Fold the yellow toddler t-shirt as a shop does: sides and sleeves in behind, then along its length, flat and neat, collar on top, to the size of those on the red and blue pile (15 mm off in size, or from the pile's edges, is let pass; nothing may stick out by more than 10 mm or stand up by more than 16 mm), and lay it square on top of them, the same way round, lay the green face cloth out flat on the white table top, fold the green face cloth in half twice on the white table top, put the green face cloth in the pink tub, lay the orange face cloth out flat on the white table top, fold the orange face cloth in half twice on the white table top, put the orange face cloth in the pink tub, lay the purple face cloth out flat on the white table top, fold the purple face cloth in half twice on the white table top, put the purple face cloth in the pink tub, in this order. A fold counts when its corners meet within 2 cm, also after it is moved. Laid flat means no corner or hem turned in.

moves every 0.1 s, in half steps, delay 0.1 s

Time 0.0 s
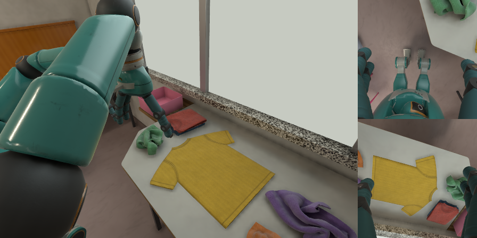C534 R475564342500600500414500552126t500425646i512574647m488574647e464535274 L416592407500600500586500448126t500575645i512426647m488426647e347547431

hold
B500499499
B502495496
B503490492
B505485488
B507481485
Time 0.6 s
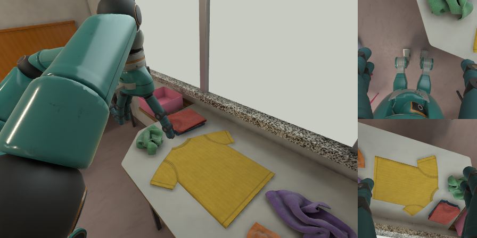C534 R477564340500600500415500553126t500425646i512574647m488574647e466535272 L418592406500600500585500447126t500575645i512426647m488426647e350547430

B508476482
B508473479
B509470476
B510467473
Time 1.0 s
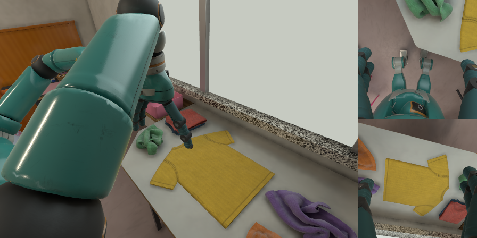C534 R488564331500600500418500557126t500425646i512574647m488574647e473535264 L434592400500600500582500443126t500575645i512426647m488426647e367547428

B511465472
B512464471
B512463471
B511463471
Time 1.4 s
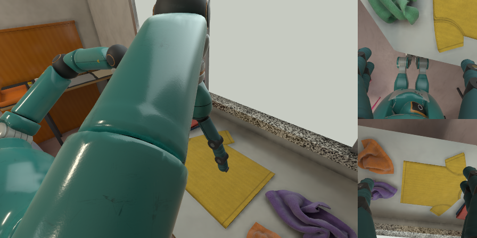C534 R505564316500600500423500564126t500425646i512574647m488574647e484535250 L456592388500600500577500436126t500575645i512426647m488426647e392547423

B511463471
B511465472
B511467474
B510469476
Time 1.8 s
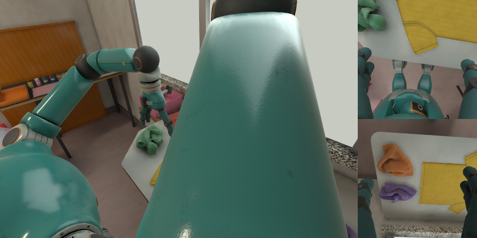C534 R520564298500600500429500571126t500425646i512574647m488574647e494535235 L478592375500600500571500430126t500575645i512426647m488426647e417547415

B509472478
B507476481
B506481484
B505485487
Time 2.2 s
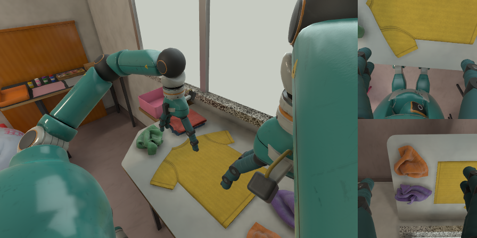C534 R532564283500600500434500575126t500425646i512574647m488574647e501535222 L495592363500600500566500425126t500575645i512426647m488426647e436547407

B504489491
B502494496
hold
hold
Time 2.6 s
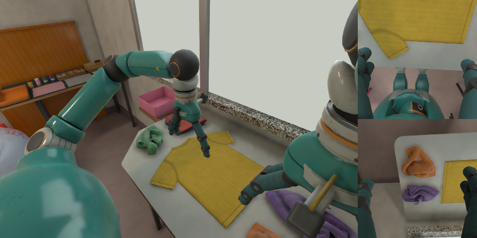C534 R536564277500600500436500577126t500425646i512574647m488574647e504535217 L502592358500600500564500423126t500575645i512426647m488426647e444547403

hold
hold
hold
hold
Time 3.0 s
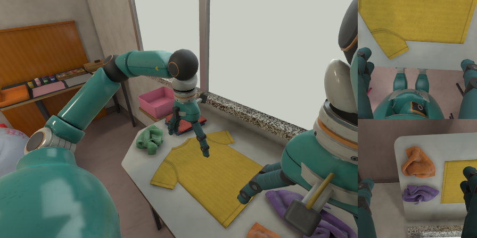C534 R536564278500600500436500577126t500425646i512574647m488574647e503535217 L501592358500600500564500423126t500575645i512426647m488426647e444547404

hold
hold
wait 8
L492504500t500498501i500502501m500502501
L483510503t500492503i500507502m500507502
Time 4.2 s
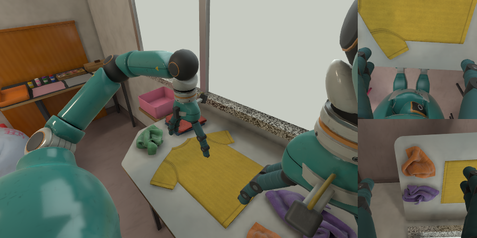C534 R536564278500600500436500577126t500425646i512574647m488574647e503535217 L501592358500600500564500423126t500575645i512426647m488426647e444547404

L479514504t500495500i500505500m500505500
L477516504
L475516503t500499498i500502499m500502499
L475518505t500495499i500503499m500503499
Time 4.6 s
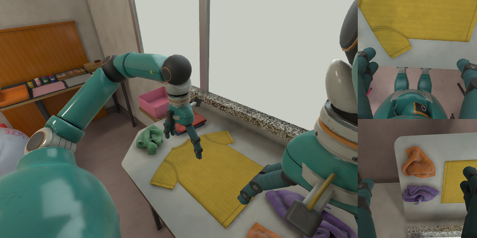C534 R536564278500600500436500577126t500425646i512574647m488574647e503535217 L496595359500600500564500423120t500569646i512432647m488432647e441548407

L473520505t500497500i500504500m500504500
L473522505t500493500i500507500m500507500
L473524505t500496501i500502501m500502501
L471526504t500492502i500507502m500507502
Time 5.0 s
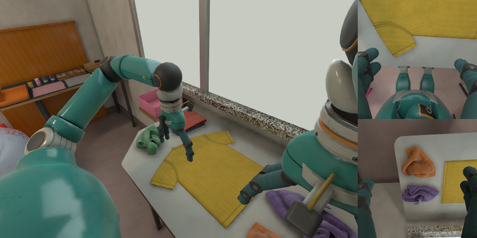C534 R536564278500600500436500577126t500425646i512574647m488574647e503535217 L490600360500600500564500423109t500564646i512438647m488438647e438549410

L471528504t500497500i500505500m500505500
L471528504t500492499i500509499m500509499
L471530504t500493498i500507498m500507498
L473530503t500493499i500509499m500509499
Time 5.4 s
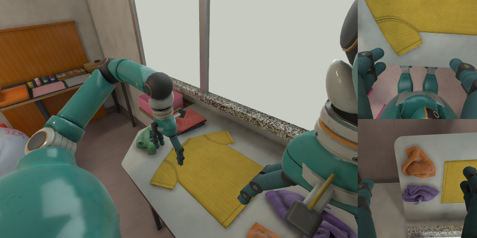C534 R536564278500600500436500577126t500425646i512574647m488574647e503535217 L484606360500600500564500423094t500556646i512445647m488445647e434551414

L475532503t500494500i500511500m500511500
L475532503t500494500i500512500m500512500e486506511
L477532504t500493500i500512500m500512500
L479532504t500493500i500507500m500507500
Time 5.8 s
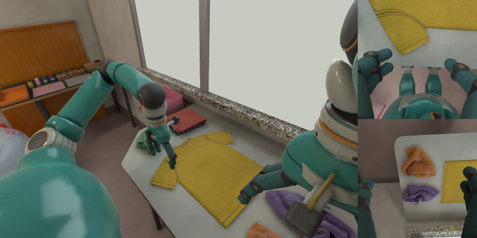C534 R536564278500600500436500577126t500425646i512574647m488574647e503535217 L478613361500600500564500423074t500549646i512457647m488457647e431554417

L479536502t500493500i500505500m500505500
L481536502t500492500i500505500m500505500
L483534503t500489500i500505500m500505500
L484534501t500489500i500505500m500505500
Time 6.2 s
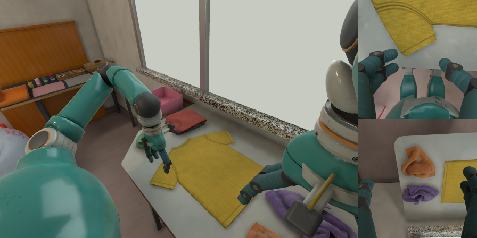C534 R536564278500600500436500577126t500425646i512574647m488574647e503535217 L474621361500600500564500423058t500540646i512464647m488464647e429557420

L485534501t500495500i500505500m500505500
L487534502t500495500i500505500m500505500
L487534502t500495499i500504499m500504499
L490532500t500488497i500508498m500508498e499508504
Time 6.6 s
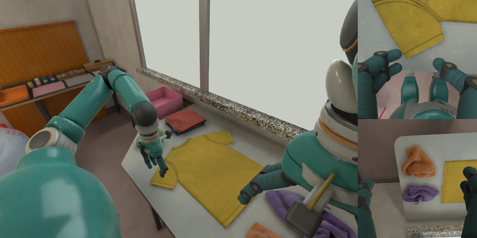C534 R536564278500600500436500577126t500425646i512574647m488574647e503535217 L470628362500600500564500423044t500531646i512470647m488470647e428560422

L490532500t500497500i500502500m500502500
L492530500t500493498i500506499m500506499
L492528500t500504501i500499501m500499501
L494526501t500502501
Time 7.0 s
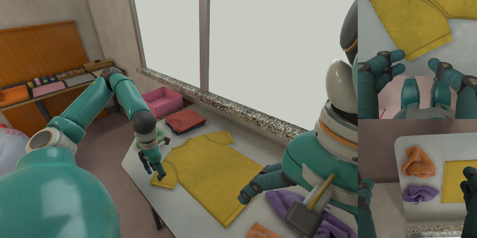C534 R536564278500600500436500577126t500425646i512574647m488574647e503535217 L468635362500600500564500423031t500523644i512475646m488475646e428563423

L496524499i500499501m500499501
L496520499
L498512500t500501500
hold
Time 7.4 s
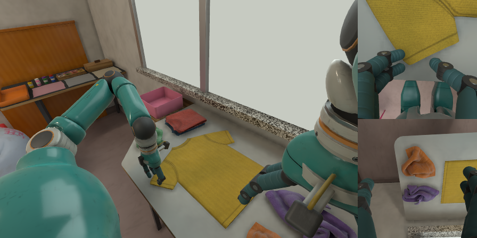C534 R536564278500600500436500577126t500425646i512574647m488574647e503535217 L467640362500600500564500423035t500527645i512474647m488474647e429566424

hold
hold
R502502498500498500500
R507508495502494500500
R514516493504488503500e508514489
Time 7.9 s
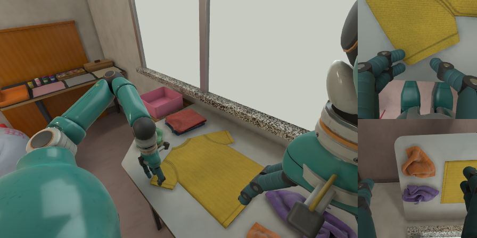C534 R536564277500600500435500576126t500425646i512574647m488574647e504535217 L467640362500600500564500423036t500527645i512474647m488474647e429566424

R520524490505482503500e511520486
R525532489508476502500e518528479
R529542489507468504500e527536477
R530552492507460504500e533542480
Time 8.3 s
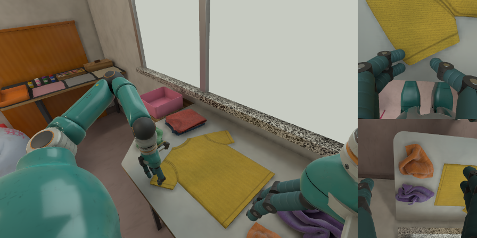C534 R540570275498600504424495565126t500425646i512574647m488574647e507539214 L467640362500600500564500423036t500527645i512474647m488474647e429566424

R531562498510452502500e536550481
R531570506512446502500e542556484
R527576518512438502500e549558491
R522582531512430500500e553560500
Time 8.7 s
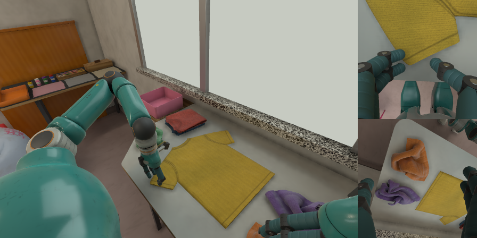C534 R547585276492599510406489531126t500425646i512574647m488574647e515550210 L467640362500600500564500423036t500527645i512474647m488474647e429566424

R514586544513424498500e557562511
R506586554513418496500e559562522
R495582564511412494500
R485578575512408492500
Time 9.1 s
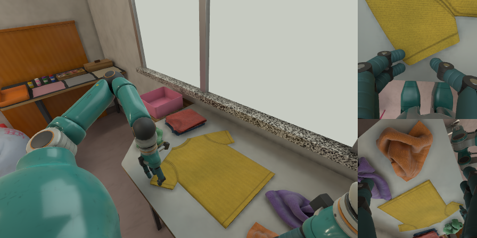C534 R549603287486598512405490471126t500425646i512574647m488574647e527564212 L467640362500600500564500423036t500527645i512474647m488474647e429566424

R476574579510406492500e555538554
R468566579510404490500e551528563
R460558580511402486500e546522568
R455554573509406487500e539514571
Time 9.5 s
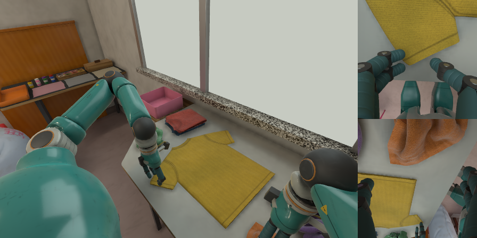C534 R543619304484598509447499415126t500425646i512574647m488574647e539572224 L467640362500600500564500423036t500527645i512474647m488474647e429566424

R454544566507410487500e531502567
R454536558505414485500e526496566
R456532548503420486500e520492563
R462528539500428488500e515490558
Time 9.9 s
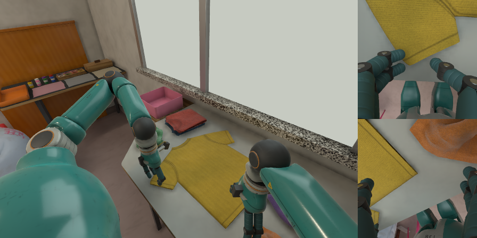C534 R533628318491600504513505401126t500425646i512574647m488574647e547574239 L467640362500600500564500423036t500527645i512474647m488474647e429566424

R467522532500438488500e510490551
R471518525500448490500e506486540
R478512516500460492500e502484529
R486508511499472496500e502492523
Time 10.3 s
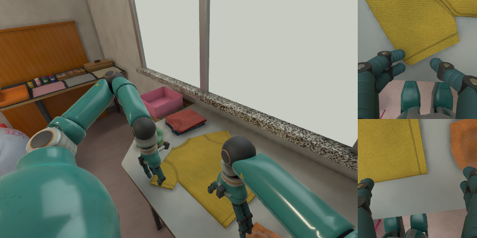C534 R526633324498600500555501416126t500425646i512574647m488574647e549571251 L467640362500600500564500423036t500527645i512474647m488474647e429566424

R491506506500482498500e499494514
Re499498504
R500500500500498500500
hold
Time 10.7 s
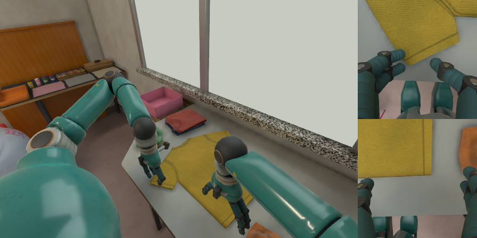C534 R524634325500600500564500423126t500425646i512574647m488574647e549570254 L467640362500600500564500423036t500527645i512474647m488474647e429566424

hold
R500502500t500502500
Rt500506503i500495502m500495502
R498504500t500503500i500497500m500497500 L500502502
Rt500508500i500492500m500492500
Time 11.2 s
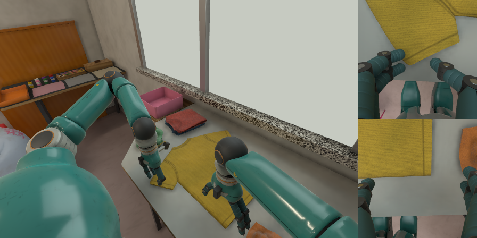C534 R524634325500600500564500423126t500427646i512573647m488573647e549570254 L467640362500600500564500423036t500527645i512474647m488474647e429566424

R500504500t500508498i500491499m500491499 L500502500
R500504500t500505500i500499500m500499500
R500504498t500509502i500494502m500494502 L500502500
R500504498t500502499i500495499m500495499
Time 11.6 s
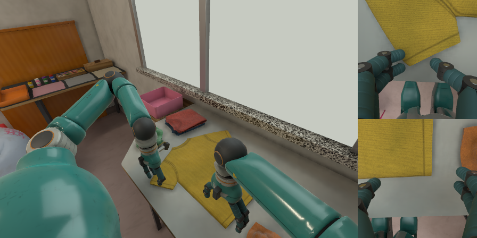C534 R524635325500600500564500423111t500436646i512564647m488564647e549571255 L467640362500600500564500423036t500527645i512474647m488474647e429567424

R500506500t500507499i500491499m500491499 L500502500
R498506500t500506498i500493498m500493498 L502502500
R498506500t500507499i500490499m500490499
R500506500t500506500i500489500m500489500 L500502500i500499500m500499500
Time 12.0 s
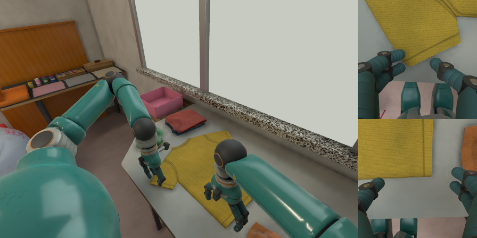C534 R524636325500600500564500423096t500443646i512556647m488556647e549571254 L467641362500600500564500423036t500527645i512474647m488474647e429567424

R500506500t500506500i500488500m500488500
R500506500t500507500i500488500m500488500 L500502500
R498506500t500507500i500488500m500488500 L500502500
R500506500t500507500i500489500m500489500 L500504500
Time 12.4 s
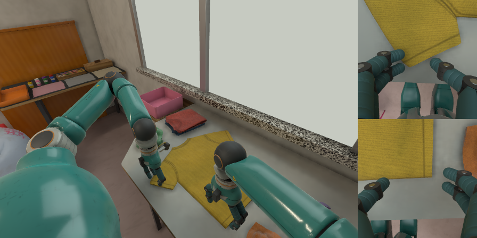C534 R524637325500600500564500423076t500450646i512543646m488543646e550572255 L467641362500600500564500423036t500527645i512474647m488474647e429567424

R500506500t500508500i500495500m500495500
R500506500t500508500i500495500m500495500 L500502500
R500506500t500511500 L500502502
R500506500t500505499i500494499m500494499
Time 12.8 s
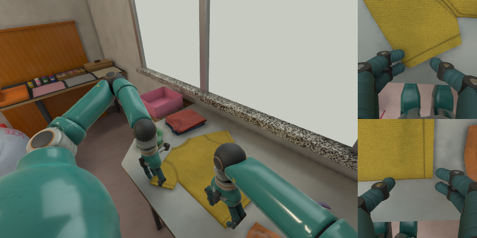C534 R524639325500600500564500423058t500459646i512534647m488534647e550572255 L467642362500600500564500423037t500527645i512474647m488474647e430568424

R498506500t500502500i500498500m500498500 L500502500
R498506500t500503500i500498500m500498500 L500502500
R500506500t500510498i500494499m500494499 L500504500
R500506500t500503500i500499500m500499500
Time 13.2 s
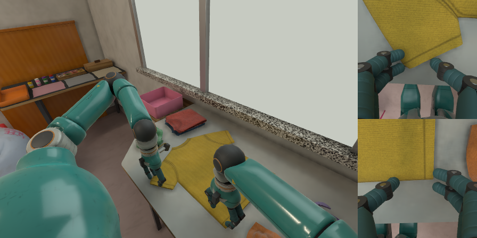C534 R524640325500600500564500423048t500465645i512530646m488530646e550573255 L467642362500600500564500423037t500527645i512474647m488474647e430568424

R500506500t500503500i500497500m500497500 L500502500
R500506500t500499501i500501501m500501501 L500502500
R500506500
R500506500 L500502500
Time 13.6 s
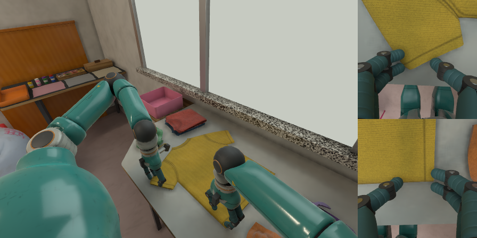C534 R524641325500600500564500423040t500470645i512527646m488527646e550573255 L467643362500600500564500423037t500527645i512474647m488474647e430568424

R500504500t500501500
R500504500t500501500i500499500m500499500 L500502500
R500504500t500504499i500497499m500497499
R500506500t500501500i500499500m500499500 L500502500
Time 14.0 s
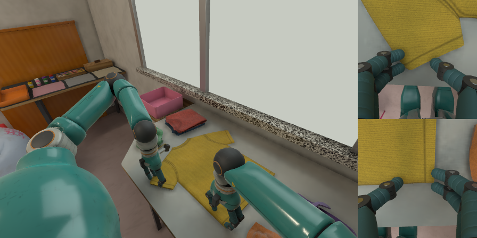C534 R524642325500600500564500423041t500470645i512528647m488528647e550574255 L467643362500600500564500423037t500527645i512474647m488474647e430569424

hold
R500504500 L500502500
hold
R500504500
